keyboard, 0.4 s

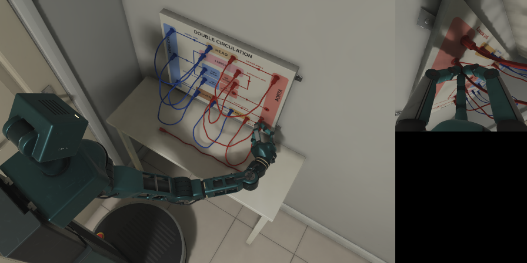R 235 1095 649, -5 1 100, -100 2 -5, 6, tips 0 -10 152, 11 6 151, -11 6 151. Base. Camera 1262, -2 87 50, 100 2 0

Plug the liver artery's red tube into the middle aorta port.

> d5 f1 w8 x6
